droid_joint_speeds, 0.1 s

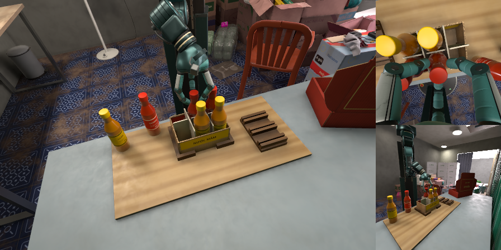R joints -2 -2 118 37 -84 114, 437 83 983, 26 2 -97, -32 -94 -11, 36, tips 0 -26 151, 22 13 152, -23 13 152. Torso joints 826. Base. Camera 913 137 1398, -65 -12 -75, -8 99 -8

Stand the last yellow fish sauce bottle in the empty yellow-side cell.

[0.01, 0.12, 0.30, -0.03, -0.32, 0.28, 0.73, 0.000, 0.000, 0.000, 0.012, 0.012, 0.010, -0.011, 0.007, 0.001, 0.000, 0.000, 0.000, 0.00]
